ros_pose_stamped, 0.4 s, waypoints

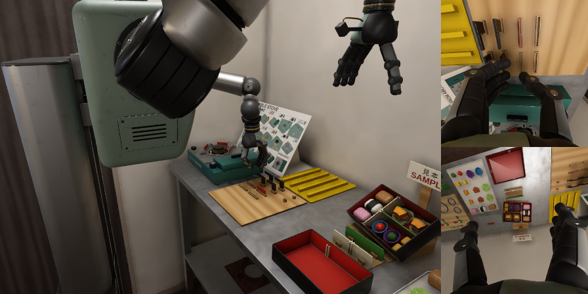R 550 -102 1334, 0 0 -100, 0 100 0, 126, tips 0 -75 145, 23 74 147, 0 74 147, -23 74 147. L 490 344 959, 10 0 -99, -99 2 -10, 14, tips 0 17 145, 23 -15 147, 0 -15 146, -23 -15 146. Base. Camera 8 -621 1432, 31 89 -34, 94 -34 -3
right_pose: {position: {x: 0.5501, y: -0.1017, z: 1.3336}, orientation: {x: 0.000, y: -1.000, z: 0.002, w: 0.001}}
right_gripper: {position: 0.1261}
right_thumb: {thumb_x: 0.0000, thumb_y: -0.0753, thumb_z: 0.1451}
right_index: {index_x: 0.0230, index_y: 0.0737, index_z: 0.1467}
right_middle: {middle_x: 0.0000, middle_y: 0.0737, middle_z: 0.1467}
right_ring: {ring_x: -0.0230, ring_y: 0.0737, ring_z: 0.1467}
left_pose: {position: {x: 0.4903, y: 0.3439, z: 0.9595}, orientation: {x: -0.701, y: 0.712, z: -0.034, w: 0.037}}
left_gripper: {position: 0.0141}
left_thumb: {thumb_x: 0.0000, thumb_y: 0.0168, thumb_z: 0.1449}
left_index: {index_x: 0.0230, index_y: -0.0152, index_z: 0.1467}
left_middle: {middle_x: 0.0000, middle_y: -0.0149, middle_z: 0.1461}
left_ring: {ring_x: -0.0230, ring_y: -0.0149, ring_z: 0.1463}
base: {forward: 0.0000, left: 0.0000, turn_left: 0.000}

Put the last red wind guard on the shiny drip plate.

right_pose: {position: {x: 0.5502, y: -0.1026, z: 1.3337}, orientation: {x: 0.000, y: -1.000, z: 0.002, w: 0.001}}
right_index: {index_x: 0.0230, index_y: 0.0736, index_z: 0.1468}
right_middle: {middle_x: 0.0000, middle_y: 0.0736, middle_z: 0.1468}
right_ring: {ring_x: -0.0230, ring_y: 0.0736, ring_z: 0.1468}
left_pose: {position: {x: 0.4909, y: 0.2846, z: 0.9171}, orientation: {x: -0.751, y: 0.658, z: -0.029, w: 0.041}}
left_gripper: {position: 0.0139}
left_thumb: {thumb_x: 0.0000, thumb_y: 0.0166, thumb_z: 0.1449}
left_index: {index_x: 0.0230, index_y: -0.0153, index_z: 0.1466}
left_middle: {middle_x: 0.0000, middle_y: -0.0145, middle_z: 0.1460}
left_ring: {ring_x: -0.0230, ring_y: -0.0153, ring_z: 0.1463}
base: {forward: -0.0001, left: 0.0000, turn_left: 0.000}
